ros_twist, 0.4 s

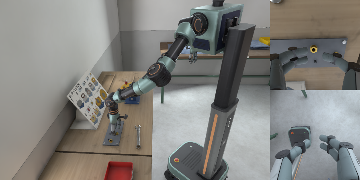R 363 -321 1040, 0 0 -100, 0 -100 0, 22, tips 0 -20 145, 12 19 146, -12 19 147. L 262 659 888, -1 0 -100, -62 79 1, 30, tips 0 24 129, 12 -23 130, -12 -23 130. Base. Camera -502 1142 1699, 66 -56 -50, -67 -74 -4

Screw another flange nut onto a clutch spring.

right_twist: {linear: {x: 0.000, y: 0.000, z: 0.000}, angular: {x: 0.00, y: 0.00, z: 0.00}}
right_gripper: {position: 0.022}
right_thumb: {thumb_x: 0.000, thumb_y: 0.000, thumb_z: 0.000}
right_index: {index_x: 0.000, index_y: 0.000, index_z: 0.000}
right_middle: {middle_x: 0.000, middle_y: 0.000, middle_z: 0.000}
left_twist: {linear: {x: 0.007, y: -0.004, z: -0.062}, angular: {x: 0.00, y: 0.00, z: 0.00}}
left_gripper: {position: 0.030}
left_thumb: {thumb_x: 0.000, thumb_y: 0.000, thumb_z: 0.000}
left_index: {index_x: 0.000, index_y: 0.000, index_z: 0.000}
left_middle: {middle_x: 0.000, middle_y: 0.000, middle_z: 0.000}
cmd_vel: {linear: {x: 0.000, y: 0.000}, angular: {z: 0.000}}
